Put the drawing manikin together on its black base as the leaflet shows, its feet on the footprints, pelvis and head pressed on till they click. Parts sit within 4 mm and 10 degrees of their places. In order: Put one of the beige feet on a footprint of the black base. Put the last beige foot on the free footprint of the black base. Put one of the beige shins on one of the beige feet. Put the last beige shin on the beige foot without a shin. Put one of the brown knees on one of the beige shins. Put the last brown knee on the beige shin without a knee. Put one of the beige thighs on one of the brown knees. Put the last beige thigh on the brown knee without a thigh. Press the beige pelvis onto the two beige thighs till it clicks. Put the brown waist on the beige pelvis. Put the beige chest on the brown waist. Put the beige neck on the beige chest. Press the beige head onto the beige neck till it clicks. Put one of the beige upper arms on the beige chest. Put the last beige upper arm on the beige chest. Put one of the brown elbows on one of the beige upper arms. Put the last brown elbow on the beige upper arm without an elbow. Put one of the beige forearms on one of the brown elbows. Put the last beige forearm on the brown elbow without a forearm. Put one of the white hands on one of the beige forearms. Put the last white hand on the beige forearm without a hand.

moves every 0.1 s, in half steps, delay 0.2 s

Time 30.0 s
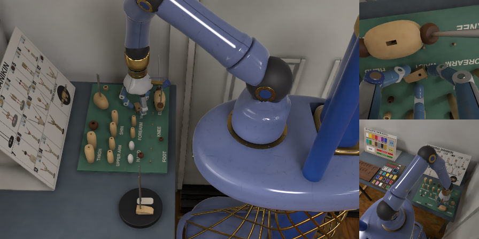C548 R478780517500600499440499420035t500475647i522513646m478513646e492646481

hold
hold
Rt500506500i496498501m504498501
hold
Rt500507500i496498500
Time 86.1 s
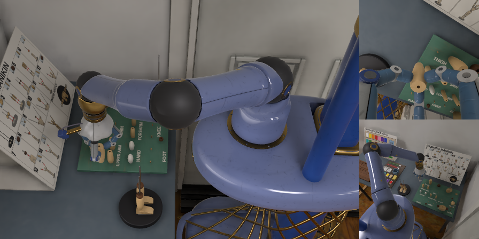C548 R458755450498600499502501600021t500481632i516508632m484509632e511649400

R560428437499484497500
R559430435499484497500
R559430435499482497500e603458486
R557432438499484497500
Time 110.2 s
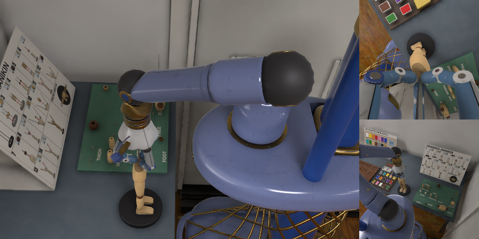C548 R485731425502600498446503584013t500485633i512507633m488507632e549630396

hold
R501478503t500495500i504503500m495503500
R501454503t500489500i509505500m491506500
R502430501t500485500i513508500m486508500
R500412500t500488500i511506500
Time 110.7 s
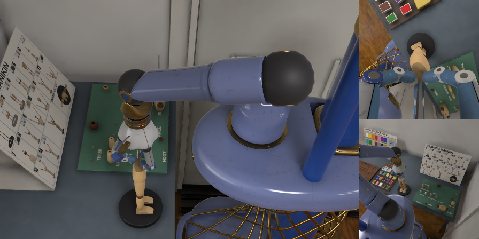C548 R485728425502600498446503584018t500482633i515509633m485508632e551628397

R495402506
R489406519
R474446547501492498500
R460492572501484498500
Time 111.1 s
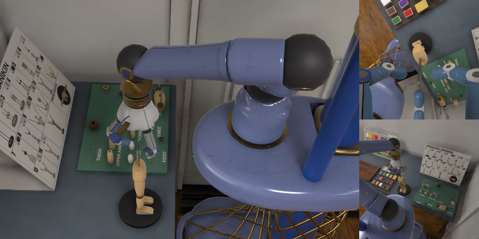C548 R484709426501600498446502584046t500469633i526515633m473515633e557623402

R453530582501482498500e419490533
R454550580500484500500e414500529
R457558579501484503500e412508528
R457560579501484503500e412514528
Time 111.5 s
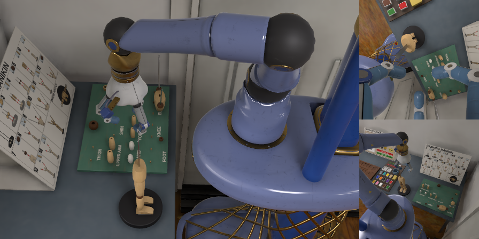C548 R476709440503600498438503578047t500468633i527516633m473516633e542620409

R455560578501484503500
R455560578501484503500
R457560579503484503500
R457560579503484503500e417538537
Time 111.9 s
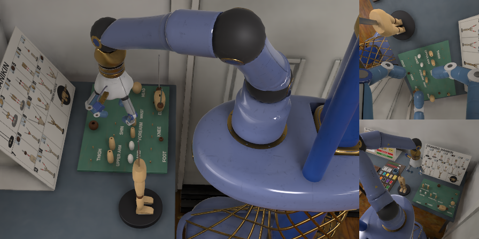C548 R467722456503600498429503571047t500468633i527516633m473516633e522624416

R456560577501484503500e420544540
R456560577501486503500e423546548
R455560578501486503500e427548552
R457560579501484503500e432550557
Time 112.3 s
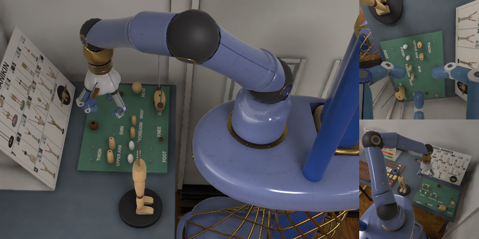C548 R457735472502600499422502562047t500468633i527516633m473516633e505633425

R459564576501484503500e438554557
R461570570501484503500e445556558
R468572556501486503500e455554550
R476572542500490504500e464550541
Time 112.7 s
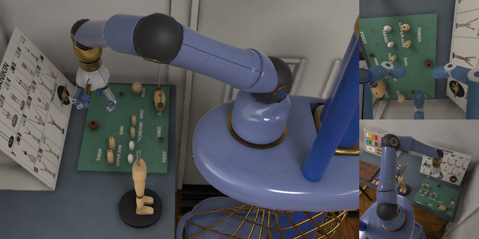C548 R448748488502600499415502553047t500468633i527516633m473516633e491645437

R483570527501494503500
R489570519
R492570512
R496568505
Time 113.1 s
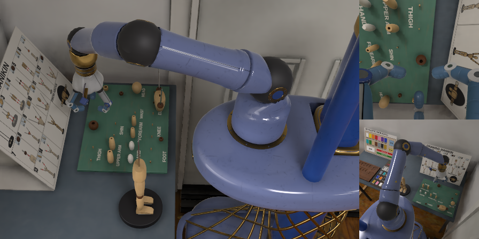C548 R443762497501600500412501548047t500468633i527516633m473516633e484655444

R499558502
R500546500
R500526500e494520499
hold
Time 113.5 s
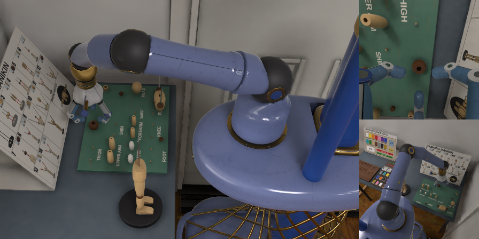C548 R443776498501600500412501548047t500468633i527516633m473516633e481663447

hold
hold
hold
R501514498t500504500i495497500m504498500
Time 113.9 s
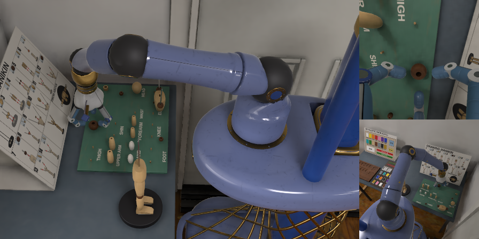C548 R442778498501600500412500548047t500468633i527516633m473516633e481664447

R503528499499500502500
R502532501m504498500
R500526500t500505500i495497500m504498500
Rt500506500i495497500m504498500
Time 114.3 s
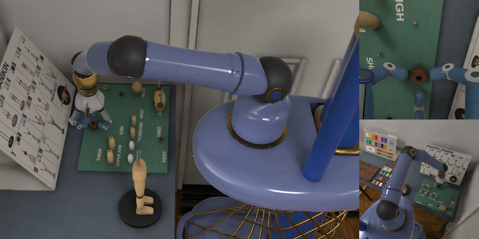C548 R443782498500600500412500548039t500472633i523513633m476514633e480667448

R500504500m504497500
Rt500503500i495497500m504497500
Rt500503500i495497500m504497500
Rt500499500i499500500m501500500
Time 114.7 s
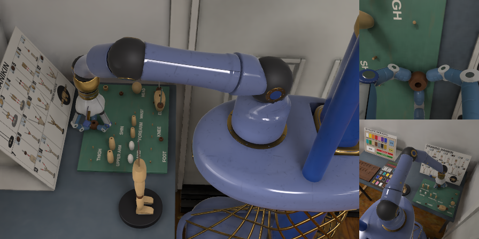C548 R443784498500600500412500548028t500477633i518510633m480511633e479668448

Rt500501498i496498497m504498497
Rt500505496i492496494m509496494
Rt500508495i489494492m511494493
Rt500507496
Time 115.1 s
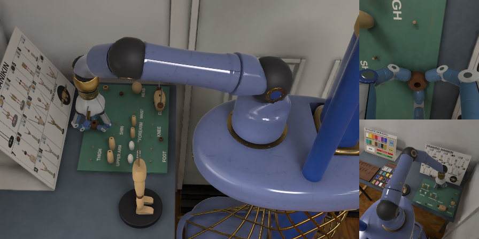C548 R443784498500600500412500548026t500478632i516509632m482510632e480668448

Ri491495494
R501496498
R503482495
R505466489
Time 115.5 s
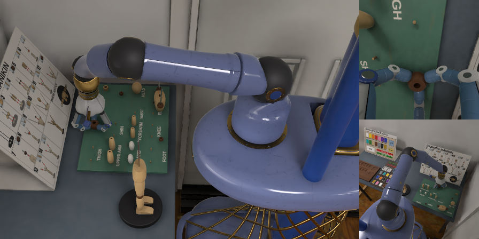C548 R443784497500600500412500548025t500478632i516509631m482510632e480668448

R517452473
R526442453
R532432440e536436437
R535428434501500498500e544434432
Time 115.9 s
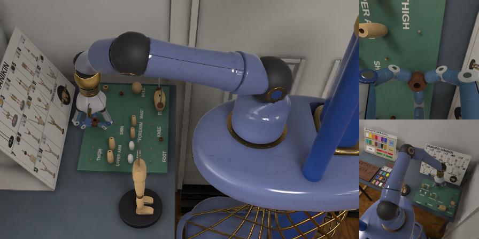C548 R446775492499600500412499548025t500478632i516509631m482510632e483658443

R536426431501502498500e552434436
R538424432i492495495m509493494
R538424432
R538426432
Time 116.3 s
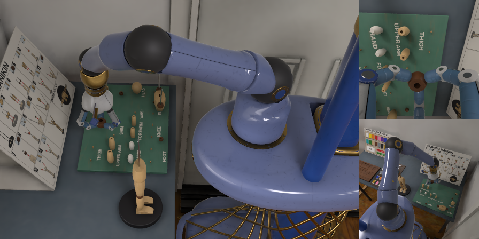C548 R454759478499600500412499548025t500478632i516509631m482510632e494644430

R538426432502502496500
R537424433e578450450
R536424431e582452456
R536426431e587454465
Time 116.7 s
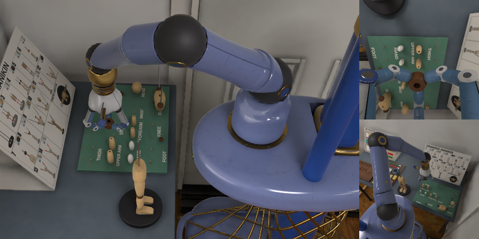C548 R462743464499600501413499549025t500478632i516509631m482510632e510631420

R538426432e590458473
R537424433e591462478
R537424433
R536424431502502496500
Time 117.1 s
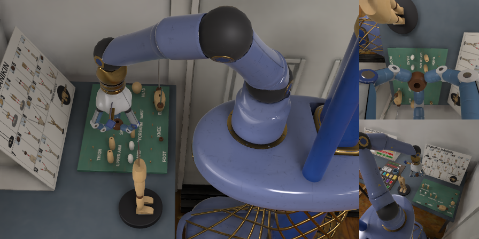C548 R470728450499600501413499549025t500478632i516509631m482510632e530621415

R536426431
R536426431
R535428433e578490494
R533436438501502498500
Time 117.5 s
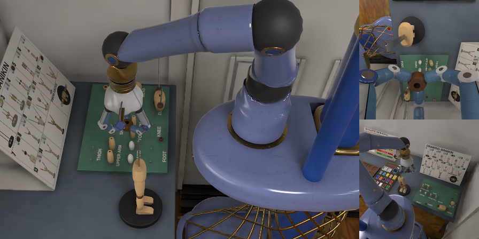C548 R478712436500600502413499550025t500478632i516509631m482510632e549615414

R528458449
R519482464
R508496482499500497500
hold
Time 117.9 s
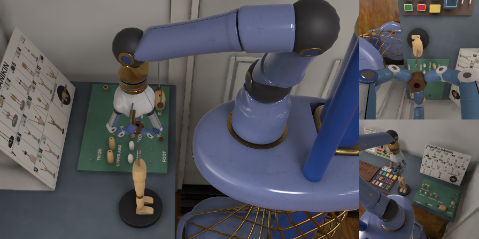C548 R484703425500600503414499550025t500478632i516509631m482510632e560615412

Ri492494495m509492494
R500498500
hold
hold
R498516499499500497500
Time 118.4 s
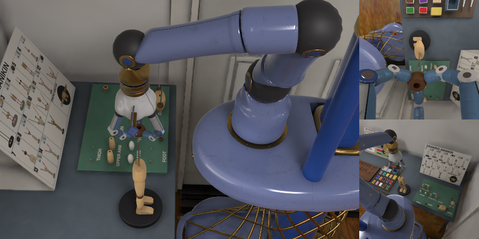C548 R484703424501600502413500550025t500478632i516508631m482509632e560615412

R496532500497500497500
R496532500
R500524500i493495496m509493494
R502522501
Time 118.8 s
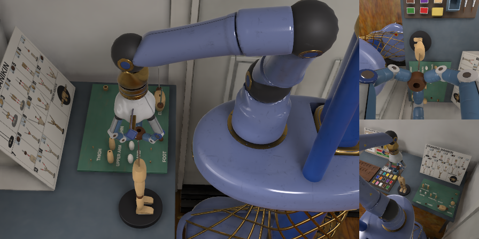C548 R483707424503600501413502550025t500477632i516508631m482509632e557616412

R500530500
R500546500
R500562500e474518479
R500568500
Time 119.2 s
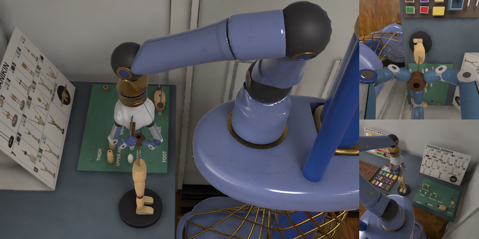C548 R483713424503600501414502550025t500477632i516508632m482509632e554617410

R500566500
R500552500
R500536500
R500518500
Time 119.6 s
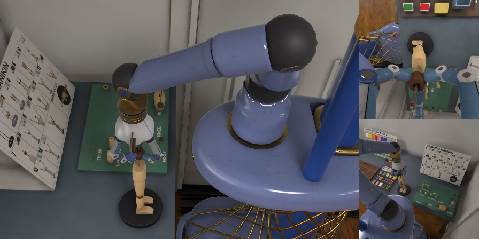C548 R484727424504600501414502550025t500477632i516508632m482509632e548621406

hold
hold
hold
R500500500t500504498i496497498m504496497
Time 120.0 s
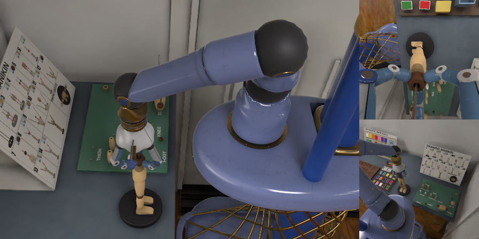C548 R483731424503600501414502550025t500477632i516508632m482509632e546622405

R500502500t500499500i499500500m501500500
Ri501500500m499500500
Rt500498500i502501500m499501500
Rt500498500m498501500
Rt500497500i502501500m498501500
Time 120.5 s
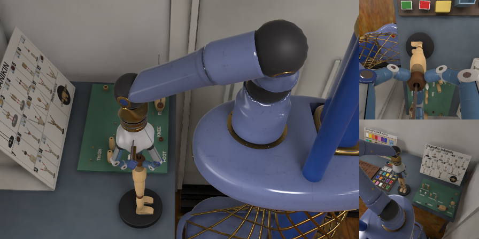C548 R483731424503600501414502550028t500476632i517509632m480510632e546622405

Rm498501500
R500494500t500499500i504503500m498502500
R501474503t500494500i509506500m494505500
R503458512t500491505i513508507m489507507
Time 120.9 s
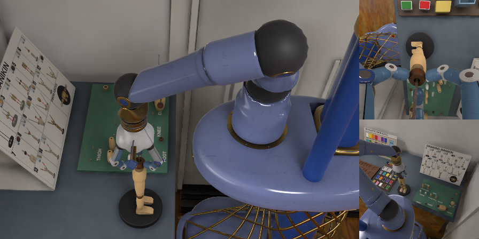C548 R483731424503600501414502550032t500473632i519510632m478511632e547622405

R507470547500506500500t500489508i512507508m490507508e506484520
R512492585500512500500i508505507m493505507e485486524
R515508606500514500500e470486532
R517514611500514500500t500498502
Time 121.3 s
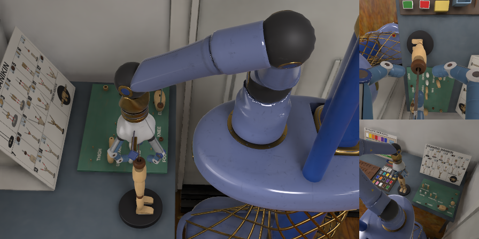C548 R484725431503600501415502552057t500463638i532518639m468518639e548618410

R517516611502514501500
R517518611502516501500t500501500
R517518611502516501500t500501499e444498540
R516516613502514501500e441502543
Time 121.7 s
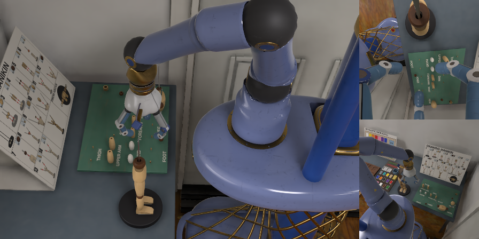C548 R487728454502600500421502561062t500460641i534519641m466520641e538615419

R516516613502514501500e438504549
R516518613502514501500
R516518613502514501500
R517518611502516501500
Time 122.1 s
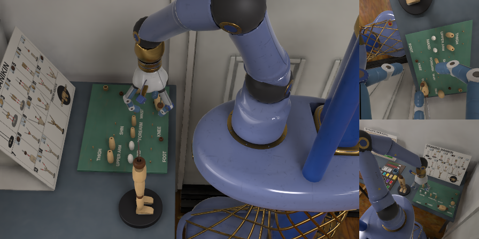C548 R490731478501600499428501569062t500462640i534519641m466520641e525616431

R515516610502516501500e439524566
R515520610502514501500e438530568
R515530606502514501500e440534574
R516542595504516502500e444538578
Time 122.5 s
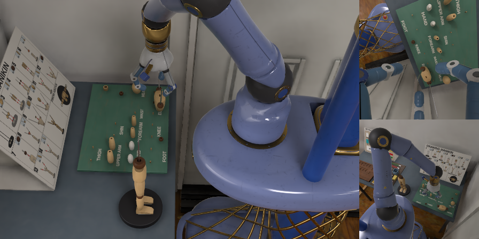C548 R493735501501600499436501577061t500462640i534519641m466520641e512620445

R511552571e453540569
R507560547502504501500
R503566528502502501500
R502570514
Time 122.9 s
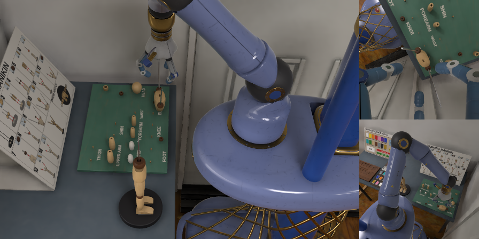C548 R496745519501600500442501582062t500462640i534519641m466520641e500629460

R500572504
R499570502e473542534
R500560500e479536528
R500546500e485528522
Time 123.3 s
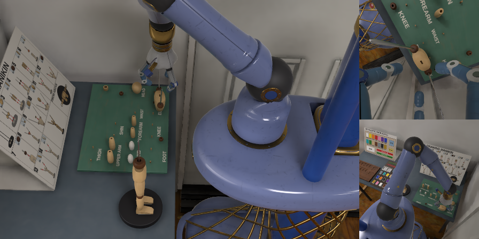C548 R496760522501600500443501582062t500462640i534519641m466520641e494638468

R500524500
hold
hold
hold
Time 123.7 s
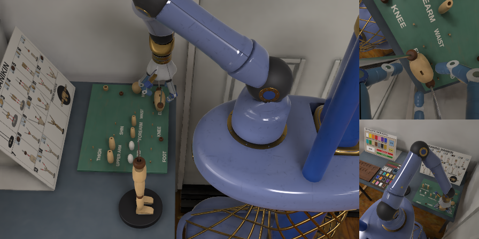C548 R496768522501600500443500582062t500462640i534519641m466520641e492641471

R498502499i499500499m500499499
R498520499t500504496i496498494m504497494
R498538499499500502500t500505494i496498494
R499542502t500504495i496498494m504498494
R500532500i496498497m504498497
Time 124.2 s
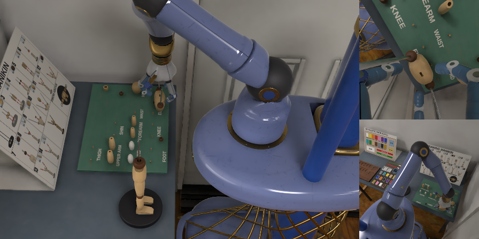C548 R496771522500600500443500582056t500464638i531518637m469518637e491644474

R501518498t500501499i496497498m504498498
Rt500501498i496497499m504498499
R500500500t500502498i496498499
Rt500503499i495498500m501500500
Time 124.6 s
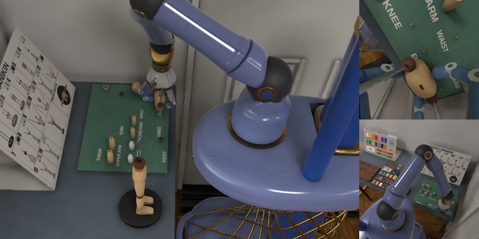C548 R496777522500600500443500582047t500467634i526515633m473515633e490647476

Rt500501501i499500500
Rt500503500i495497497m506496497
Rt500507498i490494494m512493494
Rt500511496i486492491m515491491
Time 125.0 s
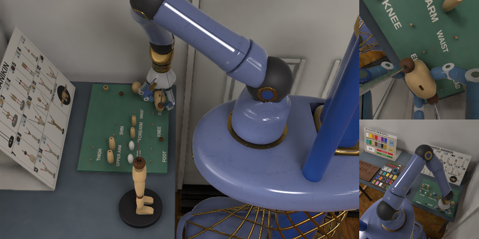C548 R496777522499600500443500582045t500468634i525514633m474515633e490647476

Rm514493493
Rt500509496m512496494
R500496500i486492492m512498495
R498484495
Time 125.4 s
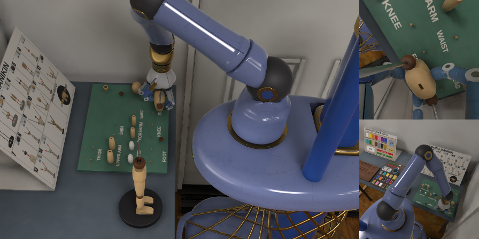C548 R496777522499600500443500582039t500471633i525514632m477510631e490647476

R498468486m512499495
R496454465
R495444445e519452436
R491438428498500499500e526446420
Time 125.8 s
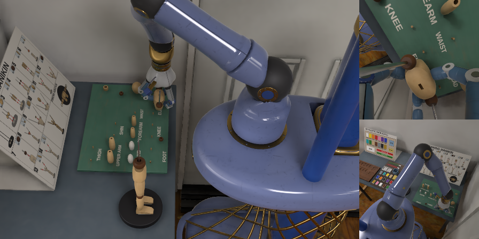C548 R495773520499600500443500582039t500471633i525514632m477510631e492641472

R490432421e537442414
R491430419i486492493m512500496
R491432419498502499500
R491432419496502498500
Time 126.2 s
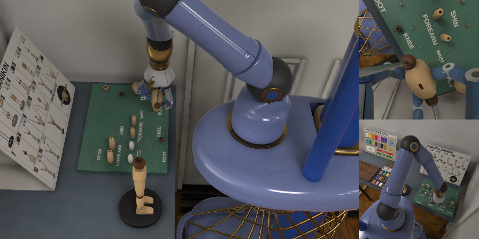C548 R494759505499600500443500582039t500471633i525514632m477511631e501629454

R489430418
R491430419e579458424
R490432421498500499500m512500495e584464433
R488432420e588468442
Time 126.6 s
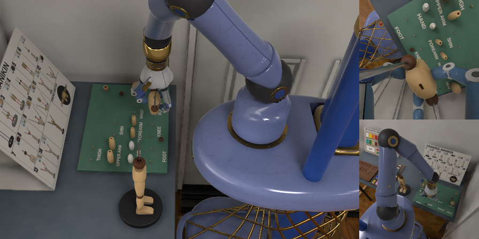C548 R492744488499600499444501583039t500471633i525514632m478511632e517618438

R488430420498502499500e591474451
R489430418e591480456
R490430421498500499500e585490460
R490430421496500498500
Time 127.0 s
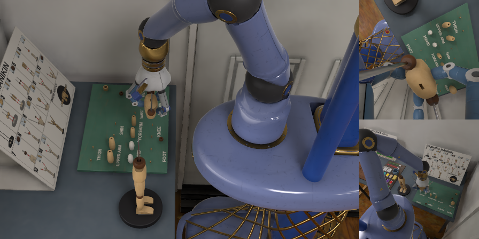C548 R490729471499600498444501583039t500471633i525514632m478512632e536612428

R488430420t500508495m512501495
R488430420
R489428418
R488428420498502499500
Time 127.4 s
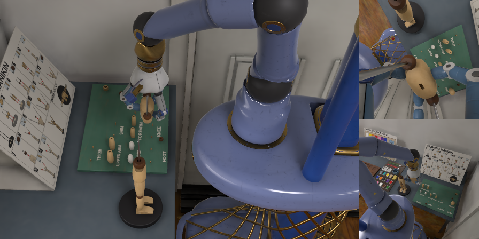C548 R489715454499600497444502583039t500472633i526514632m478512632e552613418

R488430420
R488434422
R489440424496500498500
R491462439
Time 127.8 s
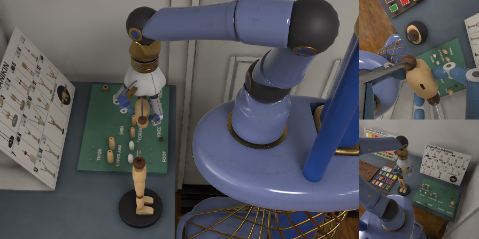C548 R487700437500600497445503583039t500472633i526514632m479513632e562617410

R492484459
R497496479
Rt500507496m511500496
hold
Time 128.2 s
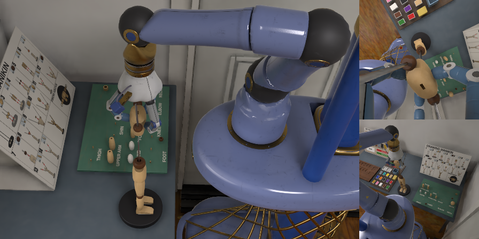C548 R486694425500600496445504583039t500472633i526514632m479513632e564618408

hold
R500516500501504503500
R500532500503506503500
R502534501
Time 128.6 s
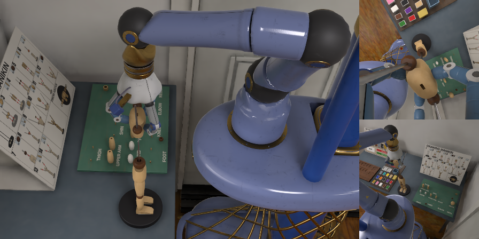C548 R486694425500600495445504583040t500472633i526514632m479513632e564618408

R500528500502502501500
R500524500
R499524502
R500538500
